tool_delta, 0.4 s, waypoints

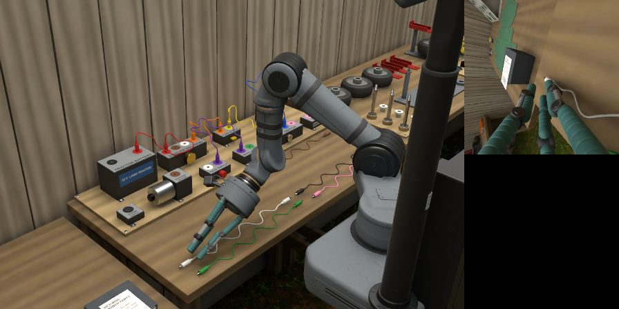R -83 895 1081, -61 56 -56, -38 41 83, 21. Base. Camera 937, 0 50 87, 100 -1 0

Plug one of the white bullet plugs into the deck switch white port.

R494515515503498498500 B500500500
